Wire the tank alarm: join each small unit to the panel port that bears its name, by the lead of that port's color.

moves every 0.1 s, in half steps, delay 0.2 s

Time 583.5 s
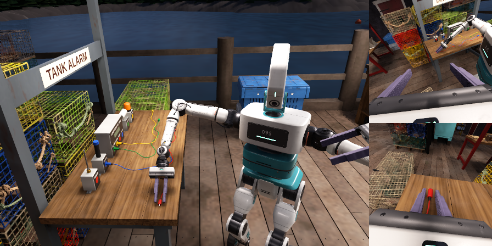C525 R460717499495555416400500506030e486639614 L617617446413547518525510596128e702650462

hold
hold
R501502499
hold
R500502500500500500500
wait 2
R501502499500500500470
hold
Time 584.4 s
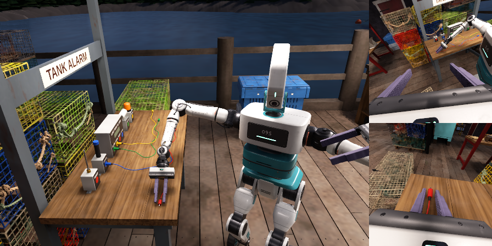C525 R460718499495554416400500506031e486640614 L617617446413547518525510596128e702650462

hold
hold
hold
R500502500
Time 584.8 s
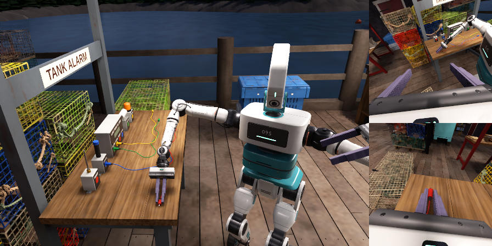C525 R460718499495554416400500506016e486640615 L617617446413547518525510596128e702650462

hold
Re500490494
hold
Re500486492
R501498501
